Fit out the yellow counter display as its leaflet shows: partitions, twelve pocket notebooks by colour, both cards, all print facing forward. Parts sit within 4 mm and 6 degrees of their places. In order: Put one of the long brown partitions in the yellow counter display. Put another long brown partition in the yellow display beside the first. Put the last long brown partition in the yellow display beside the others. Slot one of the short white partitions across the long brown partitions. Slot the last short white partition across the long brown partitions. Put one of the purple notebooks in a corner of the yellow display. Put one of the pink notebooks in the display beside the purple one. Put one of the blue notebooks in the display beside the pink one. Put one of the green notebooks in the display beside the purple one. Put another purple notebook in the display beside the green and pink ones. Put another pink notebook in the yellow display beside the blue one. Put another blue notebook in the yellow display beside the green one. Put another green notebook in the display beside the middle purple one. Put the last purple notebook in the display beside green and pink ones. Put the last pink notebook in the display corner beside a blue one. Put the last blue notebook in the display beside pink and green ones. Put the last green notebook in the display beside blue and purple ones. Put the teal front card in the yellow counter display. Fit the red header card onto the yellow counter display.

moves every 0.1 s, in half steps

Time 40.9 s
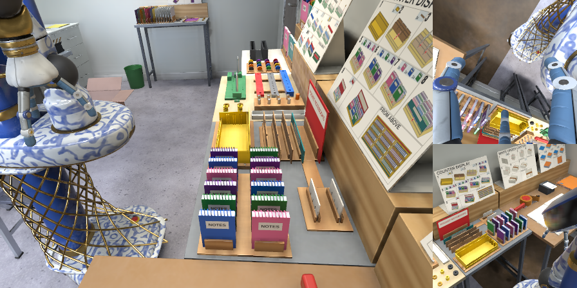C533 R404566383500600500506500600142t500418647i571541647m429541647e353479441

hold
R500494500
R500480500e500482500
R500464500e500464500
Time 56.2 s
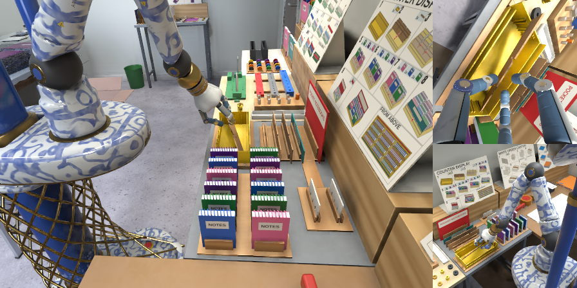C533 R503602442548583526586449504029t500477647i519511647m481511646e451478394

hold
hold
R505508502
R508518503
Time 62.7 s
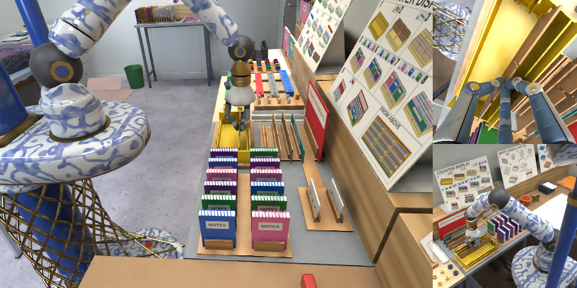C533 R514612444498600499600502493000t500491646i505504645m495504645e457493450

R500514500
hold
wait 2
Rt500512493i486491490m515491490
R500498500t500501500i499500500m501500500
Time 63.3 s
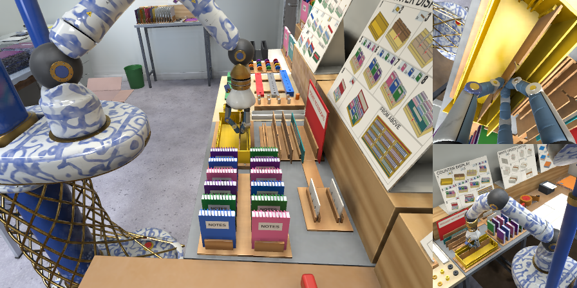C533 R514613444498600499600501493000t500491646i505504645m495504645e457494450

Rt500499500i501500500m499500500
R500498500t500499500i501501500m499500500
R498496501t500499499i501500499m499500499
R497490499t500498499i502501499m498501499
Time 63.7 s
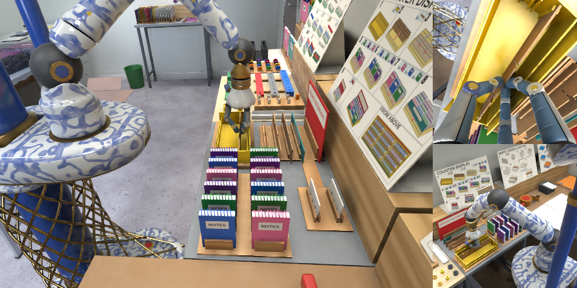C533 R514613444498600499600501493004t500488647i507506646m493505646e457493450

R496466500t500492499i507504500m492504500
R498442501t500492500i508504501m492504501
R509436501t500496501m493503501
R529446497i504501501
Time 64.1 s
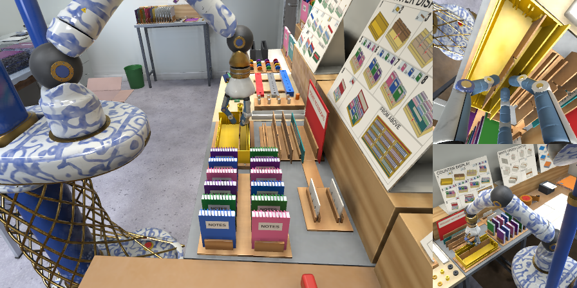C533 R514605444499600499600501493018t500481646i514509646m486509646e453488448

R569470494500502500500
R605488492502502499500
R622502491
R615510492501500497500
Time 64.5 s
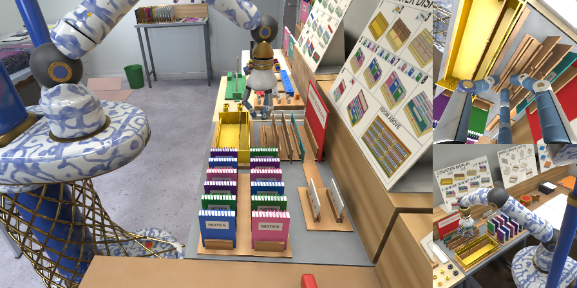C533 R533599443498600499600502492021t500481647i516509646m484509646e463497446

R579530493
R542546496
R516546498
R504536498
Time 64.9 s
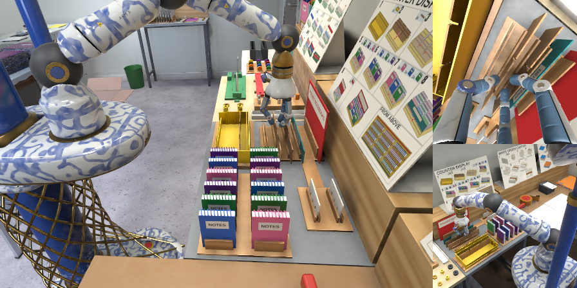C533 R544606442499600499600501492021t500481647i516509646m484509646e471509443

R500522500
R501512502
R501506502
hold
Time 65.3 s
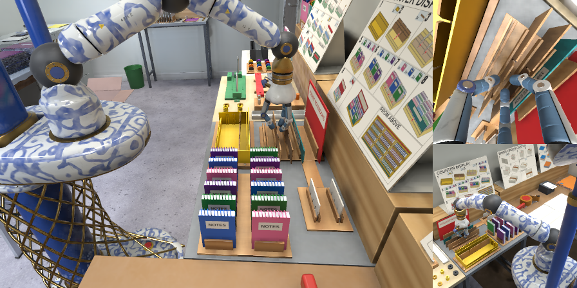C533 R545610442500600499600500492021t500481647i516509646m484510646e472511443

hold
hold
R497504499t500506500i496498500m504498500e499504507
R497510499
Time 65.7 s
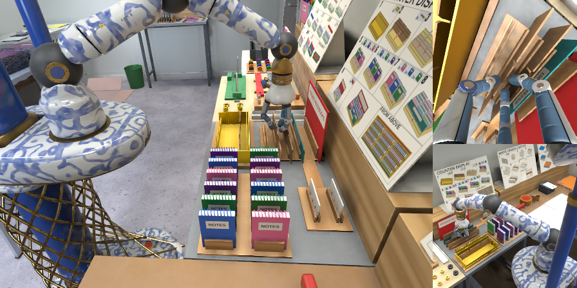C533 R545610442500600500600500492019t500483647i516509646m485509646e472511444

R498510501500502500500t500506500i496498500m504497500
R500508500t500506500i496498500m504497500
R499506498t500505500i496498500m504497500
R499506498i496497500m504497500
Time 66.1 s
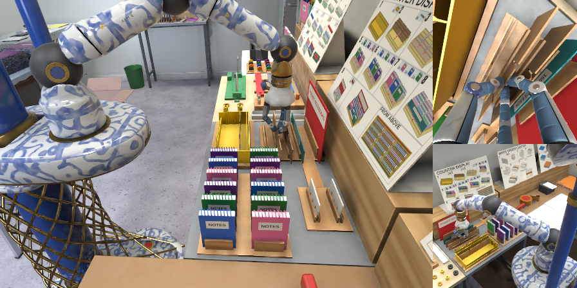C533 R544612442500600500600500491008t500490647i511507647m489506647e472512444

Rt500500499i500499500m505497500
Ri501500500m505496500
Rm505496499
Rt500512495i488493493m512492492
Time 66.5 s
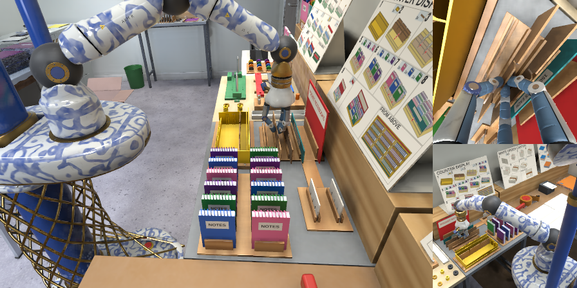C533 R544612442500600500600500491005t500489647i510506647m493505648e472512444

Rt500521489i476486484m522487482
R500496500t500527483i471483476m528482473
R500476500i474483477
R500454500i473483477
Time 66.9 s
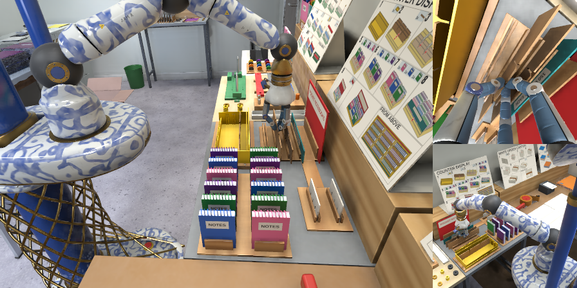C533 R544610442500600499600500491000t500492646i506505645m495505646e472511444

R500428500
R498410501m526482475
R488412503
R471430503
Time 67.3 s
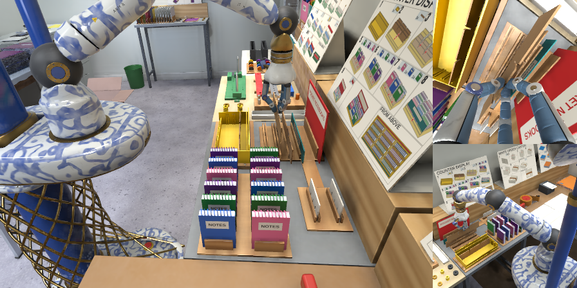C533 R543593442500600500600500491000t500492646i506505645m495505646e467502443

R437458504498500501500
R405482506496500502500e431430522
R383494511496500502500e421430524
R381500510494500502500
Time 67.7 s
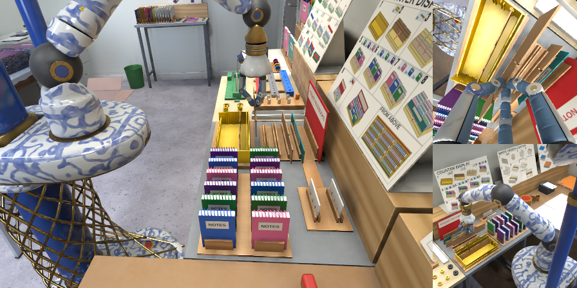C533 R523589444501600498600499491000t500492646i506505645m495505646e454488446

R395510506494500502500
R420520505
R454532504
R483538500
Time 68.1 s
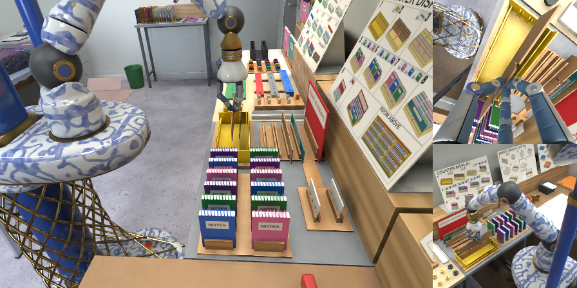C533 R509594445500600496600499491000t500492646i506505645m495505646e444481448

R498530501
R500516500498500501500
R498506501
hold
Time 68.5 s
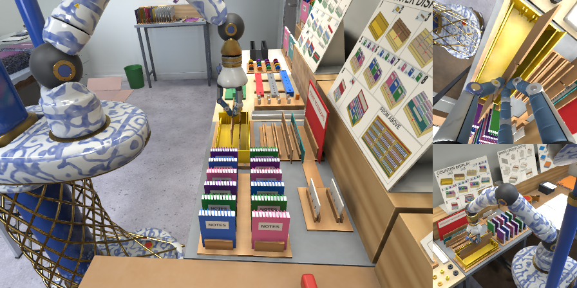C533 R508597445500600495600500491000t500492646i506505645m495505646e446483449

R500502500
hold
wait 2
R497508499501500502500
R496514500499500503500
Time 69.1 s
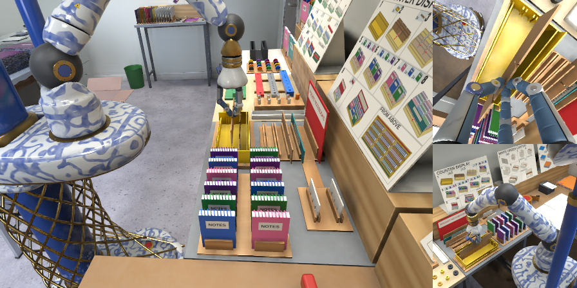C533 R508598445499600496600500491000t500492646i506505645m495505646e446483449

R496514500
R498510501t500525483m526483476
R500506504
R500504506
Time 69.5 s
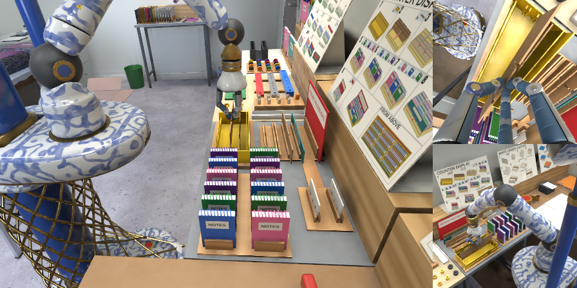C533 R508600445498600495600501491000t500492646i506505645m495505646e447484450

R501506502504500500500
R500510496508500499500
R500516494508500499500
R498522496
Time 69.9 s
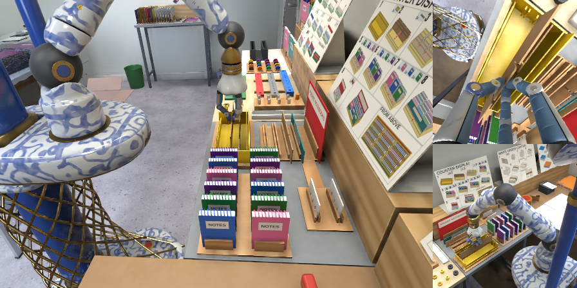C533 R508603445499600499600501491000t500492646i506505645m495505646e449484448

R499532498
R499538498
R500538500
R500534500
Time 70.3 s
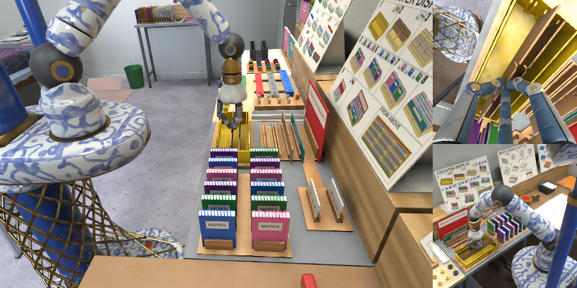C533 R508610445499600499600501491000t500492646i506505645m495505646e453488449

R500524500
R499514498
hold
hold
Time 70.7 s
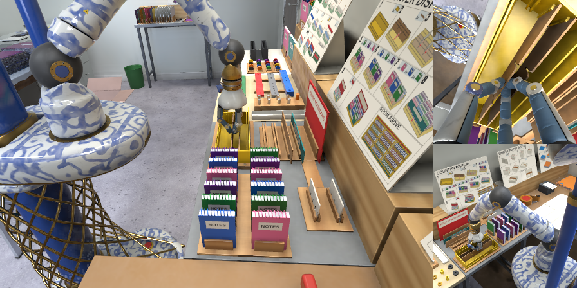C533 R508613445499600499600501491000t500492646i506505645m495505646e455490449

Rt500520488i479487484m520486484
R500498500t500507496i492495495m507495495
Rt500499500i501500500m499500500
R500498500t500499500i501500500m499500500
R498496501t500499500i501500500m499500500
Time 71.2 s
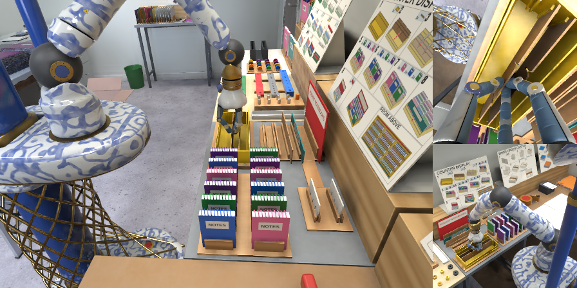C533 R508613445499600499600501491003t500489647i507506645m493506647e454490449

R498490501t500499499i502501499m499501499
R496466500t500495499i505502500m494503499e480484504
R497442499t500491499i510504500m489504499
R509436501t500493500i509503501
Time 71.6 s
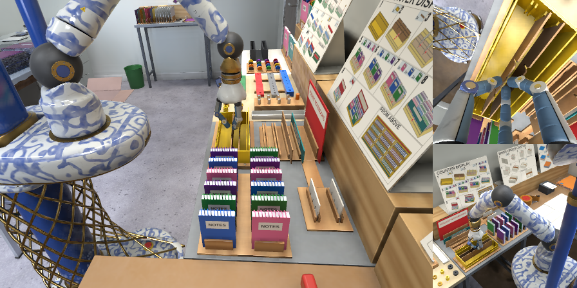C533 R507607445499600500600501492014t500484646i512508645m488508646e450486449

R530446499i505502502m495502501
R569468495i501500501m499500501
R607488491
R627500489502500499500
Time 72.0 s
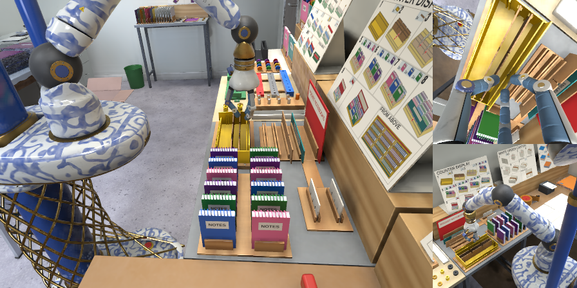C533 R520599444499600499600501491023t500481646i517510647m483510647e455489447

R634502490
R630504490
R617510491
R581530493
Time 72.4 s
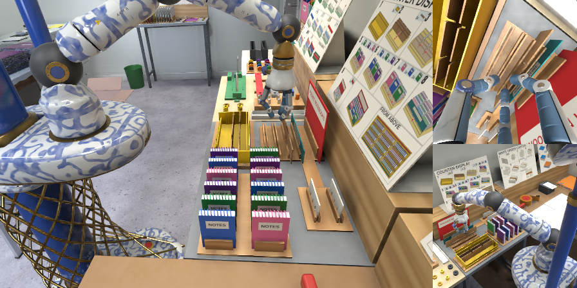C533 R547600442498600499600502491022t500481646i516510647m484510647e472508442

R546546496
R517546500
R504536500
R500522500501500497500
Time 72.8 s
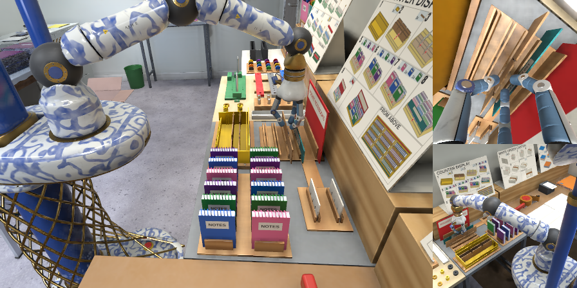C533 R553608441499600500600501492022t500481646i516510646m484510647e477518440

R500512500
hold
R500502500
hold
hold
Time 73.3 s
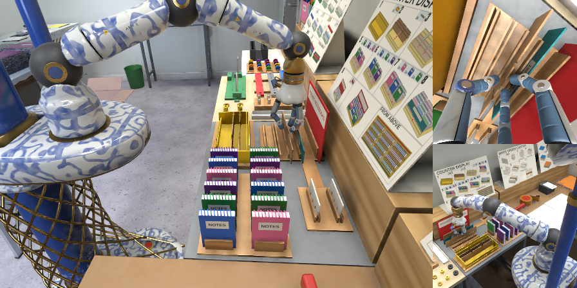C533 R553610441500600500600500492022t500481646i516510646m484510647e477519440

hold
R500504500t500504500i496498500m504497500
R500508500
R501510497t500504501i496498500m505497500
R501508497t500504501i496497500m505497500
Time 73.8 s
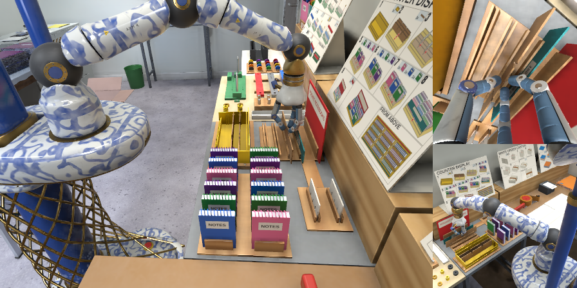C533 R553611441500600500600500492014t500485646i513508647m487507647e477520440

R500506500t500504500i496497500m505497500
R500504500t500506500i496497500m505497500
Rt500506500i495497500m505497500
Rt500500499i495497500m505497500
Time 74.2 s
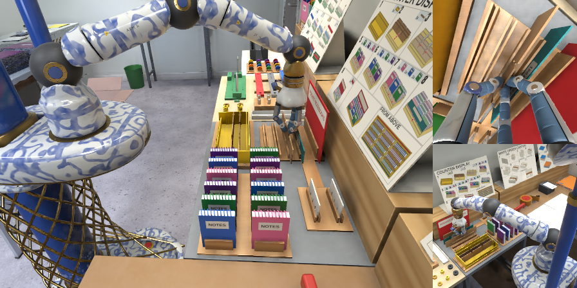C533 R553612441500600500600500492005t500489648i509505647m492505648e477520440

Rt500509495i489493493m512492492
Rt500519488i479487483m522486481
Rt500526482i472484473m529483472
R498496501t500525483i473484475m527483475
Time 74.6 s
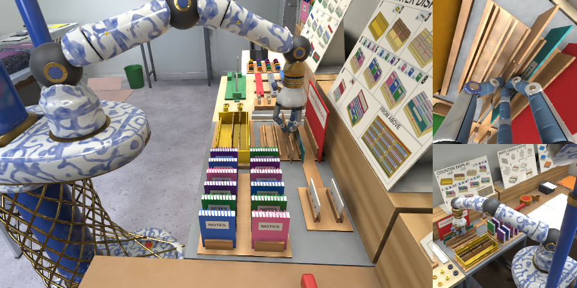C533 R553613441500600500600500492000t500490646i506503645m495503646e477520440

R500476500t500524485i473484476m528483475e491488506
R500452500e490478506
R500426500
R498410501
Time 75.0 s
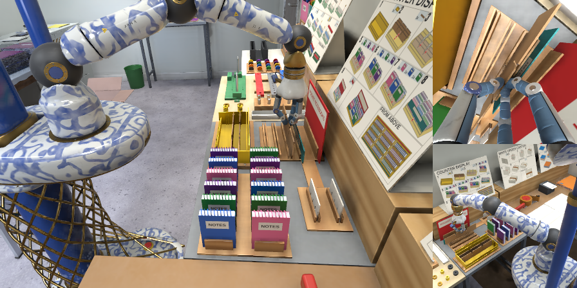C533 R553606441500600500600500492000t500491646i505504645m495504646e475516440

R486414502
R467430503
R433458506498500501500
R400484509496500500500
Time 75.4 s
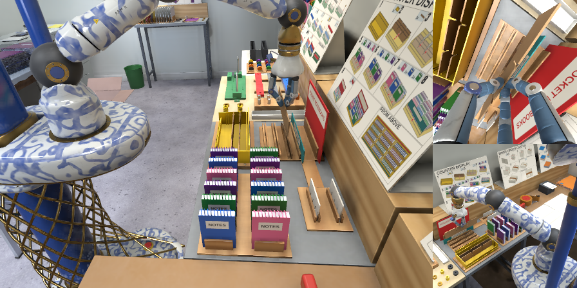C533 R546589442500600500600500492000t500491646i505504645m495504646e468502442

R381496510
R372498509496500502500e415422524
R372500509495500504500
R376502509495500504500
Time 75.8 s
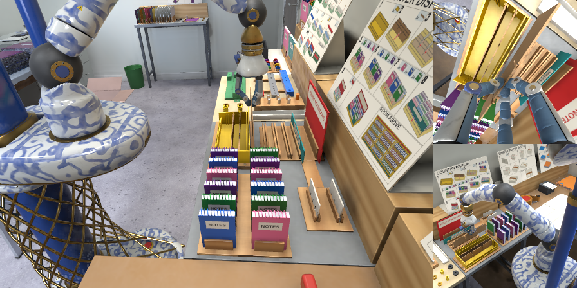C533 R523589444501600498600499492000t500491646i505504645m495504646e450484447

R393510507
R415520504496500502500
R451532503
R482536503
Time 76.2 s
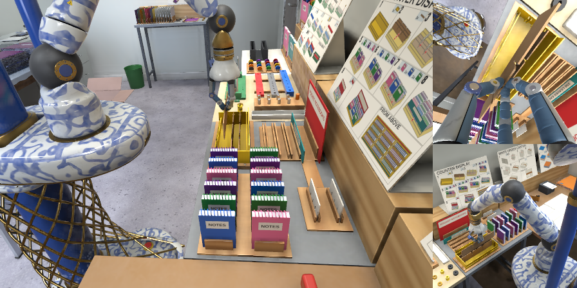C533 R503593445501600496600499492000t500491646i505503645m495504646e440478447

R498530501
R499516498
R497506499
R498504501
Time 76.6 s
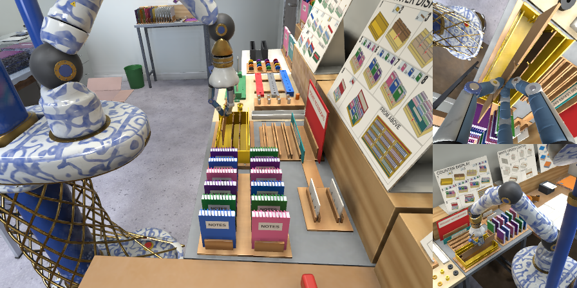C533 R502597445500600496600500492000t500491646i505503645m495504646e442479448

hold
hold
hold
R500506500
R498514501
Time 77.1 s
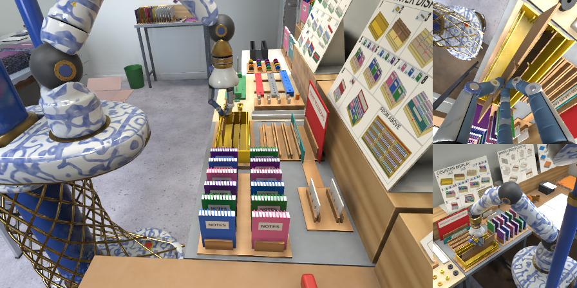C533 R502598445500600496600500492000t500491646i505503645m495504646e442480448

R498514501
R500510500
R502506504
R500504506
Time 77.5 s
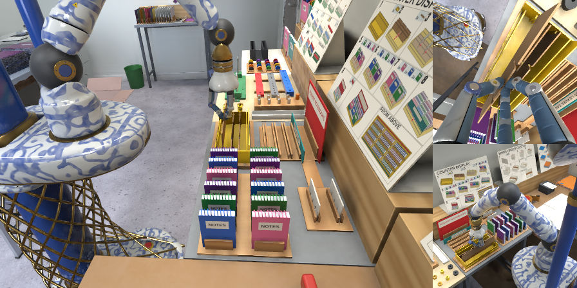C533 R502600446500600496600500492000t500491646i505503645m495504646e443481449

R499508503504500500500
R498512496509500501500
R500516494
R500520496
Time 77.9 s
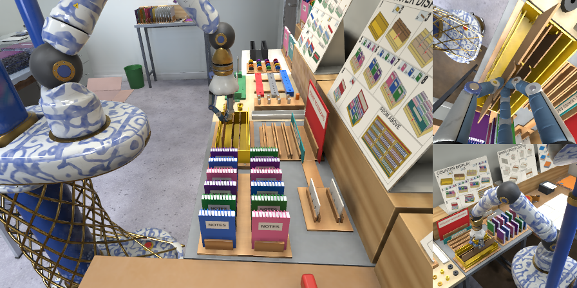C533 R502603446500600499600500491000t500491646i505504645m495504646e446481447

R500530500
R499538498
R499538498e518522512
R500534500
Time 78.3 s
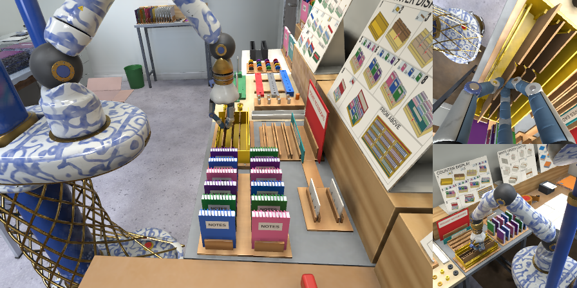C533 R502609445499600499600500492000t500491646i505504645m495504646e449485449

R500524500
R500514500
hold
hold
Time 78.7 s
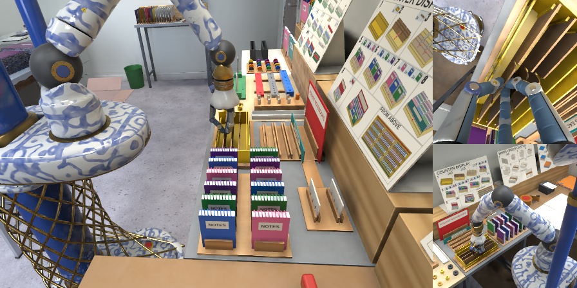C533 R502614446500600499600500492000t500491646i505504645m495504646e451487449

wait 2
Rt500518489i479487483m522487482
R500498500t500507497i492495495m508495495
R500496500t500499500i501500500m499500500
Rt500499500i501500500m499500500
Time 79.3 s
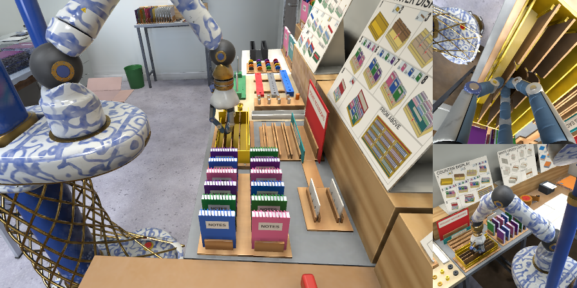C533 R502613446500600499600500492001t500489647i507504646m494505646e451487449

R497496499t500499499i501500499m499500499
R497492499t500499499i501501499m499500499
R496468500t500495500i505503500m494503500
R496440500t500491500i509504500m489505500
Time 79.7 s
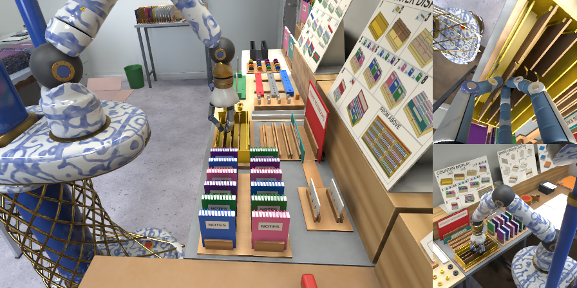C533 R502612446500600499600500492005t500487646i508506645m493506646e449485449

R496416500t500494500i508504501m489505500
R500408494t500498500i505502501m494502500
R517424472m499500501
R536450444
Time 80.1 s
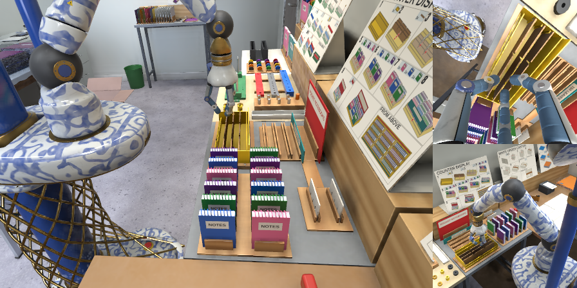C533 R502593443500600500600500492023t500481646i516509646m483510646e441477444

R557476418
R568492401500500500500
R569500394
R569500394e559532465
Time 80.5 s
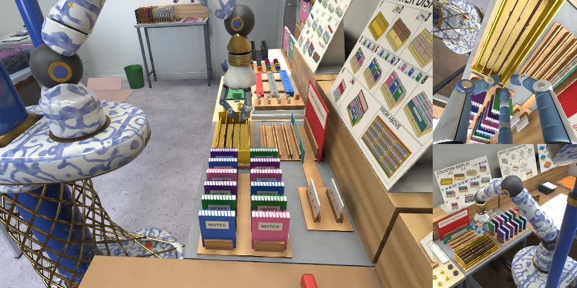C533 R515590424500600500600500492022t500481646i516509646m483509647e450480436

R571500393e560536462
R571500393e559540454
R569500394e558544446
R569500394e556548442
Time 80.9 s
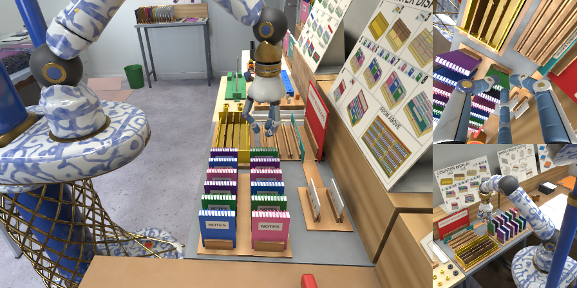C533 R529590401499600500600501492022t500481646i516509646m483509647e463488427

R571500393e557554438
R571502393501500497500e553562433
R571502393
R567508399
